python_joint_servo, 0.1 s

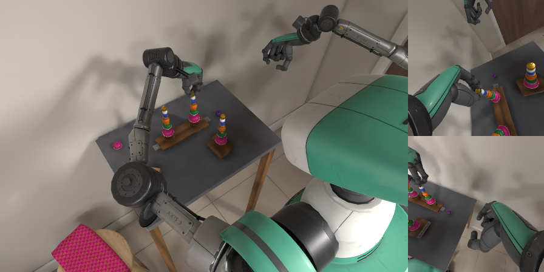R joints 92 79 -65 109 -85 69 -140, 515 -274 208, -12 41 -90, 99 0 -14, 17, tips 17 24 106, 17 69 108, 7 44 74, -10 40 66, -21 39 60. L joints 95 21 -66 70 94 -75 -30, 602 -6 183, 1 0 -100, -25 97 0, 6, tips 15 -35 125, 25 -55 126, 7 -58 125, -10 -42 59, -22 -41 53. Torso joints 190. Base. Camera 39 348 841, 48 -34 -81, -59 -81 -1
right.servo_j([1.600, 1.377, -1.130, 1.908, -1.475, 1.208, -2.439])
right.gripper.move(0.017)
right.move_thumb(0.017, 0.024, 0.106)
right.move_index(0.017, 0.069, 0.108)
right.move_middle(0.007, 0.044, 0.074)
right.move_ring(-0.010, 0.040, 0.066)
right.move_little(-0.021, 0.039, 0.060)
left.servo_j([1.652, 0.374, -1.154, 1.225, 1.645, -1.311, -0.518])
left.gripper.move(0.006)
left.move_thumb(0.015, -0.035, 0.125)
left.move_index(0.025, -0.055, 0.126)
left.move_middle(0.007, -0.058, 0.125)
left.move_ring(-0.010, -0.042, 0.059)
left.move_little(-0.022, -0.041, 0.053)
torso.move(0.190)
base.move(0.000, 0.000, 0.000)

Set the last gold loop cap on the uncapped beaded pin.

right.move_index(0.016, 0.070, 0.107)
left.gripper.move(0.008)
left.move_thumb(0.015, -0.034, 0.125)
left.move_index(0.025, -0.057, 0.126)
left.move_middle(0.007, -0.059, 0.125)
left.move_ring(-0.010, -0.041, 0.059)
left.move_little(-0.021, -0.041, 0.054)
